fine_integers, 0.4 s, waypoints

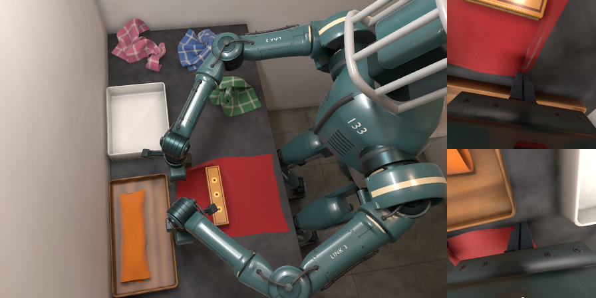R 537 -28 14, 5 0 -100, 1 -100 0, 2. L 538 156 14, 5 0 -100, 0 100 0, 2. Camera 511 372 1063, -12 -40 -91, -99 15 6
53666,-2814,1356,31398,109,711,195,53792,15632,1372,-75,30937,50,160

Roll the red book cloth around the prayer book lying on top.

53089,-2821,2346,31272,229,1143,0,53176,15638,2562,-70,30584,173,0
